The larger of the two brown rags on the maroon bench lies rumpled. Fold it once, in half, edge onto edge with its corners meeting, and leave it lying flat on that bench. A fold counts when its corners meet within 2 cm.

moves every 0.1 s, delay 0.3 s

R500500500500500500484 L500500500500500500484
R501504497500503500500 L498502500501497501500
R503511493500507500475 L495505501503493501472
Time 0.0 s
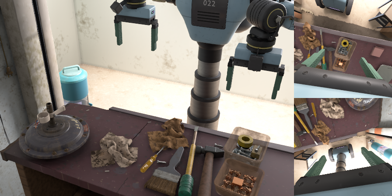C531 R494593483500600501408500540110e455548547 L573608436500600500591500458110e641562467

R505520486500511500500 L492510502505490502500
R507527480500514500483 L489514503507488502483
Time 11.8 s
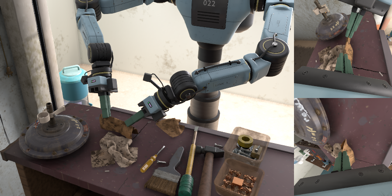C531 R470646460513580441540550577002e443582562 L485644451421562499537548579002e599598474

R510505519500497500500 L512506520500497500500
R512504520500497500500e495498513 L512504523500497500500
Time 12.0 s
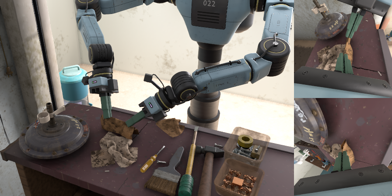C531 R471648461513580442539550577002e443583563 L486645452421562499537548579002e600597474

R512504521500497500500e495498513 L513504524500497500500
R512505520500497500500e496500512 L513506523500497500500
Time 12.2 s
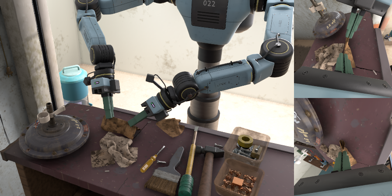C531 R472649464514580442538550578002e442584565 L488647456422562498536548580002e603598473

R510508518500497500500 L511508520500497500500e515523507
R509511515500497500500 L509509516e512527510
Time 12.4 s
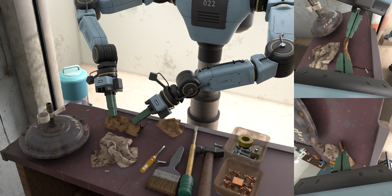C531 R475650469515580443536550579002e441583568 L491648460422562496534549581002e607598472

R506510512 L507510511500498500500e509523510
R504507508 L504507508e506516508
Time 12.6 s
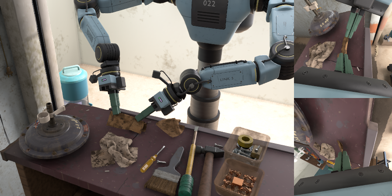C531 R477651473517580443534550580002e440583571 L494649465422562494532549581002e610600472

L502504504
R501502501
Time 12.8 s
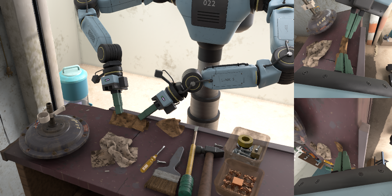C531 R479653477518580443533550580002e440584573 L496651469422562492531549582002e613606474

R500500500500499500500
hold
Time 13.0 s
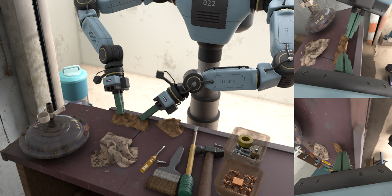C531 R480655478518580443532550581002e440585574 L497652471422562491529549582002e614610476

hold
hold
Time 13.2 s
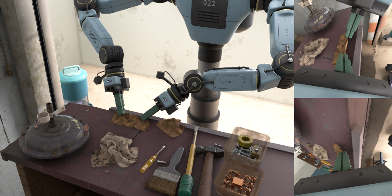C531 R480655479518580443532550581002e440585574 L497653471422562491529549582002e615610476

R500500499500500500512 L500500500500500500512
hold
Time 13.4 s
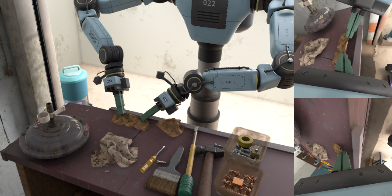C531 R480655479519580443532550581002e440585574 L497653471422562491529549582002e614610476

hold
hold
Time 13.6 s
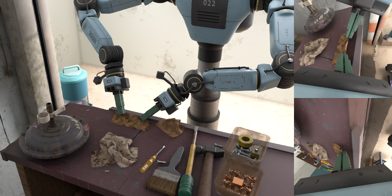C531 R480655479519580443532549581002e440585574 L497653471422562492529549582002e614610476

hold
R500496502 L502496501
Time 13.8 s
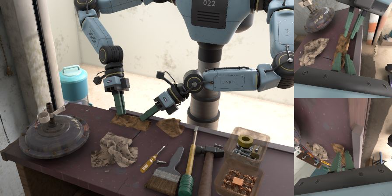C531 R480655479519580444532549581014e440585574 L497653471422562492530549582014e614610476

R500491505500500500526 L504491502500500500526e505502500
R498483508 L507483502e509506502
R496476510500500500540 L510476502500500500540e511508503
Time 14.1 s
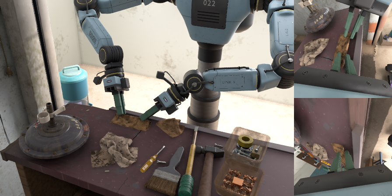C531 R480655479519580444532549581014e440585574 L497653471422562492530549582014e614610476

R493469511500500500534 L513469500500500500540e513507503
R491465513500500500529 L515465498500500500535e513502500
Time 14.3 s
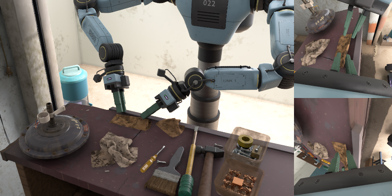C531 R480653480519580443532550581029e439584575 L498650471422562491530549582023e615610476

R491468512 L515469497
R494476509 L511476498
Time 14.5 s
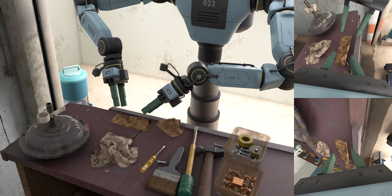C531 R479647482519580443532550581058e438582578 L501644472422562491529549582052e618612477

R496487505 L506486499
R498495502
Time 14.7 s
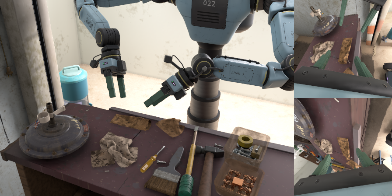C531 R477639485518580443532550581079e437578582 L504637471422562491529549582080e621613477

hold
hold
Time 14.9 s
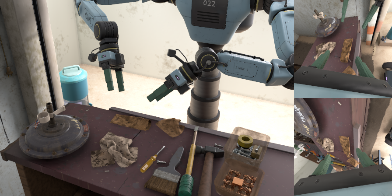C531 R476635487518580443532550581079e436576585 L506632471422562491529549582080e623611476

L499503499502499496460
L497506498503499491460
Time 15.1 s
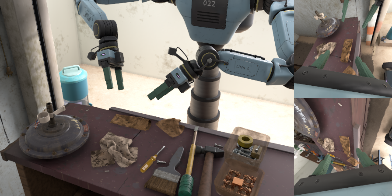C531 R475634487519580443532550581079e436576586 L506632471422562491529549582080e623610475

L495508497504499488460
L494510496505498486460
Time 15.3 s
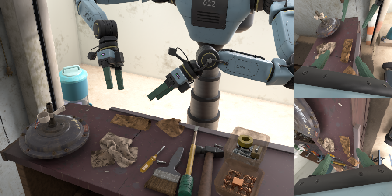C531 R475634487519580443532550581079e436576586 L506632471422562491530548582080e623610475

L493511495505498485460
L491512495505498484465
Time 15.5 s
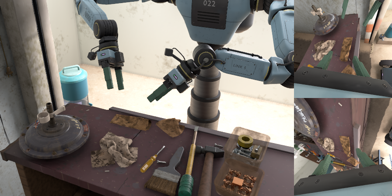C531 R475634487519580443532550581079e436576586 L505634470427568493533544584056e621609475

L491513494505498483500
L491513494505497483500
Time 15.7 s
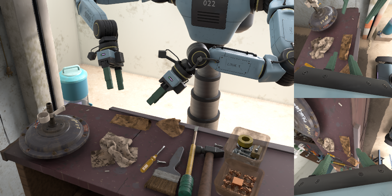C531 R475634487518580443532550581079e436576586 L504636469435576494536537586027e615607474

L492512495505497484500
L493512496505498484500
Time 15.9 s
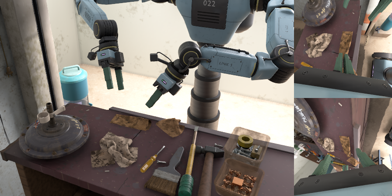C531 R475634487518580443532550581079e436576586 L502639468445583497538529588000e609604474

L497512498505498485500
L501511500505498486500
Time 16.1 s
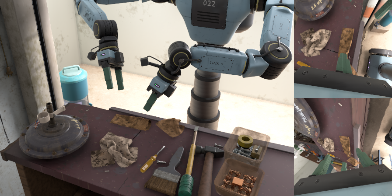C531 R475634487518580443532550581079e436576586 L500642467456590499540521589000e601601475

L503510502504498488500
L503509502503499490500
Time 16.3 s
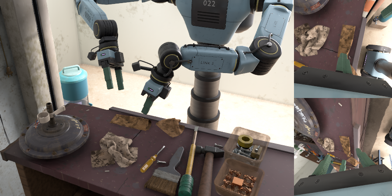C531 R475634487518580443532550581079e436576586 L499644466467594502541512591000e593598477

L503511503502499493500
L503513505
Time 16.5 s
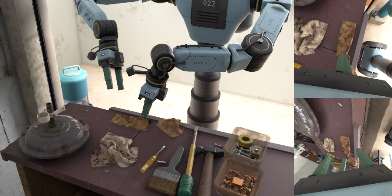C531 R475634487518580443532550581079e436576586 L500646466476597505540505592000e587596479

L503513507500500500500
L503512507e506505498
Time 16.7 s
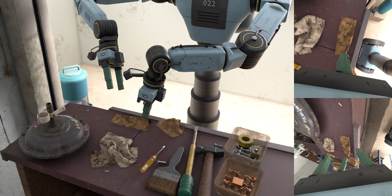C531 R475634487519580443532550581079e436576586 L500648467483598507540500592000e583595481

L503509506
L502507504
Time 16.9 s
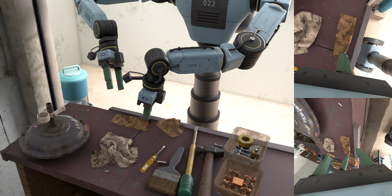C531 R475634487519580443532550581079e436576586 L501651468484599507539499592000e582595482

L501505503
hold
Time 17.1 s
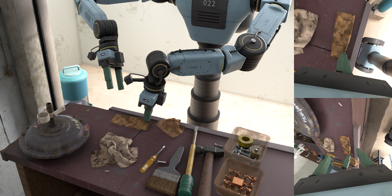C531 R475634487519580443532550581079e436576586 L501654470484598507539500592000e583597482

L500500500
hold
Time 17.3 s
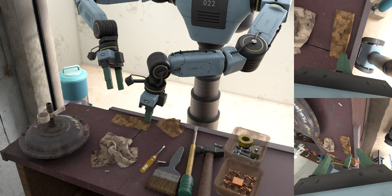C531 R475634487519580443532550581079e436575586 L502655470484598507539500592000e584598482

L500500500
L500502500
L500504501
L500504501
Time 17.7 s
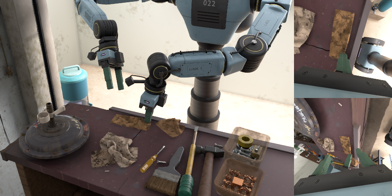C531 R475634487519580443532550581079e436576586 L502655470484598507539500592000e584598482

L499503500
hold
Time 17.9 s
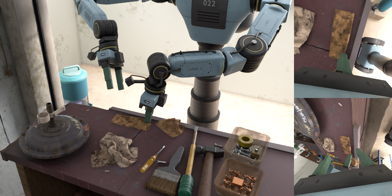C531 R475634487519580443532550581079e436575586 L502656471484598507539500592000e584598482

L500502500
hold
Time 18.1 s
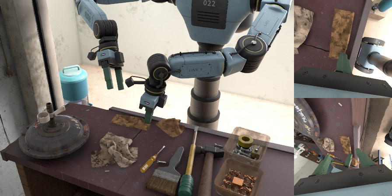C531 R475634487519580443532550581079e436575586 L502656471484598507539500592000e584598482

L501502500
hold
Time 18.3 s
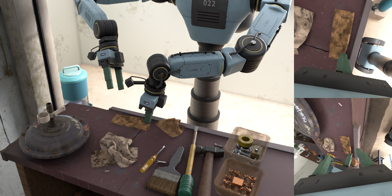C531 R475634487519580443532550581079e436575586 L502657471484598507539500592000e584598482

hold
L500496500
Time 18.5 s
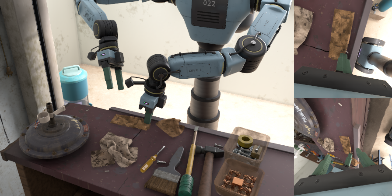C531 R475634487519580443532550581079e436575586 L502657471484598507539500592000e584599482

L500490500500500500525
L501481499500500500500
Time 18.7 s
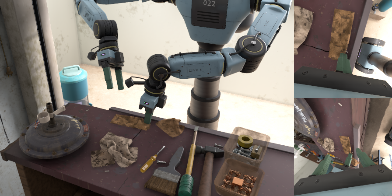C531 R475634487519580443532550581079e436575586 L502657471484598507539500592000e584599482

L504473498500500500540
L507467498500500500540
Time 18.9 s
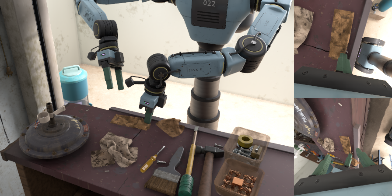C531 R475634487519580443532550581079e436576586 L502656471484598507539500592000e584598482

L510465498500500500540
L510469498500500500534
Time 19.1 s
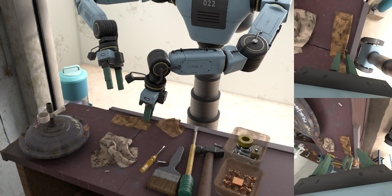C531 R475634487519580443532550581079e436576586 L502651471484598507539500592024e584597481

L509477498
L505488499
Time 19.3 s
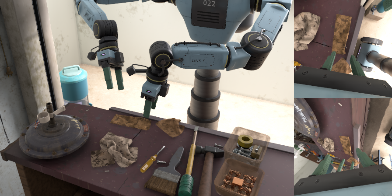C531 R475634487519580443532550581079e436575586 L504644470484598507539500592053e586595479

L502496499
hold
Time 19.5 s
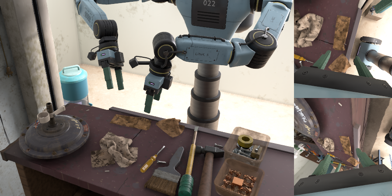C531 R475634487519580443532550581079e436575586 L506638470484598507539500592080e588592477

hold
hold
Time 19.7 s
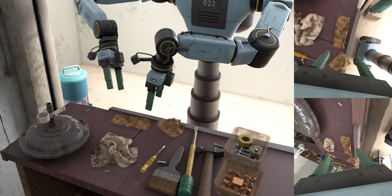C531 R475634487519580443532550581079e436575586 L507636469484598507539500592080e590591476

hold
hold
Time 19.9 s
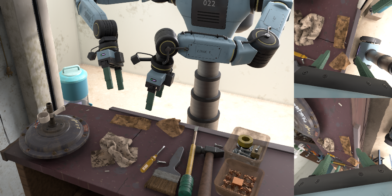C531 R475634487519580443532550581079e436576586 L507636469484598507539500592080e590591476

hold
hold
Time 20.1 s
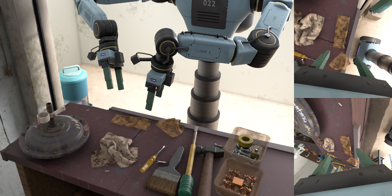C531 R475634487519580443532550581079e436576586 L507636469484598507539500592080e590591476

hold
hold
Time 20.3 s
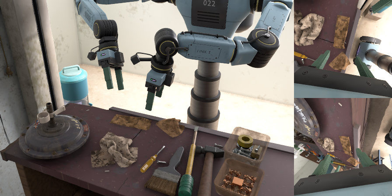C531 R475634487519580443532550581079e436576586 L507636469484598507539500592080e590591476

hold
hold
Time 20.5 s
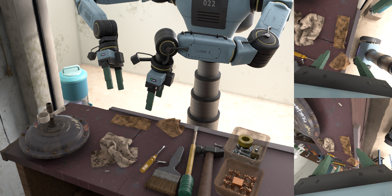C531 R475634487519580443532550581079e436575586 L507636469484598507539500592080e590591476

done
